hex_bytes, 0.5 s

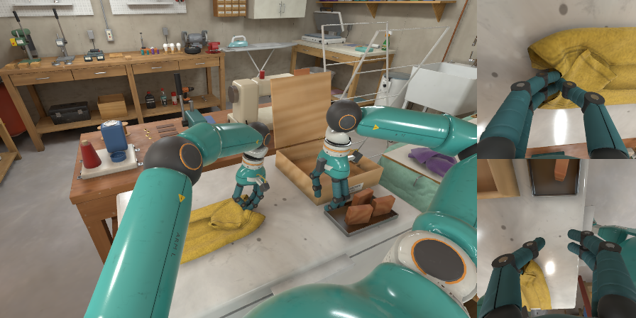R 228 447 515, 0 100 0, 40 0 -91, 35, tips 0 -27 145, 12 25 146, -12 25 147. L 22 530 581, -10 99 -4, -90 -11 -41, 0, tips 0 6 145, 12 -3 146, -12 -4 147. Base. Camera 1424, 0 53 85, 100 0 0

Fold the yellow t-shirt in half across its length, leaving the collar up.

800800800800800800B988008008008008008008008008007FB85D6F28707FF801FFF800800800800800800800800800800800800
